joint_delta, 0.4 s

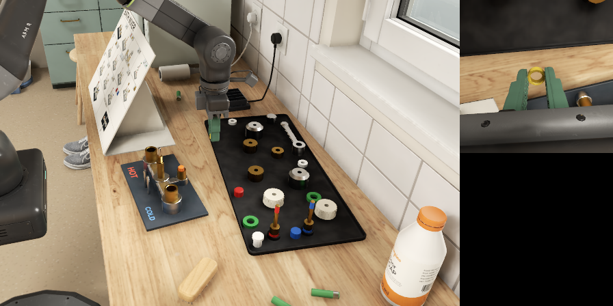R joints -4 42 83 0 54 11, 585 -26 91, 1 0 -100, -11 -99 0, 20. Torso joints 542. Base. Camera 299 -918 670, 29 78 -56, 95 -32 4

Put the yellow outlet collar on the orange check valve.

R553441615495445434480 B500500500
